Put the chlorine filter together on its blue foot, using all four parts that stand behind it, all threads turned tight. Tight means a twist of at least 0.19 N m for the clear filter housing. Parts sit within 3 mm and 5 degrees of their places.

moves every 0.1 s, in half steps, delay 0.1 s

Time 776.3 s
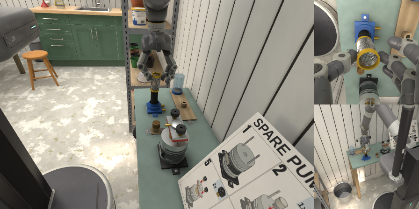C536 R504574407505600501599495514034t500472676i530544679m500529679r470544679e449422391

R497534500501500496500
R502540501500500503500
R507544500498500509500
R510540500499500512500
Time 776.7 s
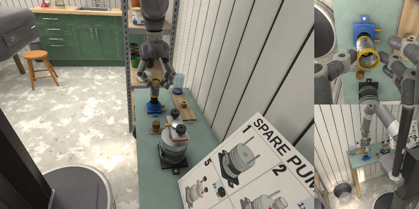C536 R504583407504600501599496514034t500472676i530544679m500529679r470544679e454428393

R504532501499500512500
R503524500500500510500
R500516500
R500510500
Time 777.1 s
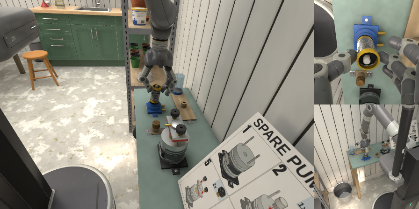C536 R505589408497600500599503514034t500472676i530544679m500529679r470544679e460434393

R500506500
R501506498
R503506500
R502506501500502497500
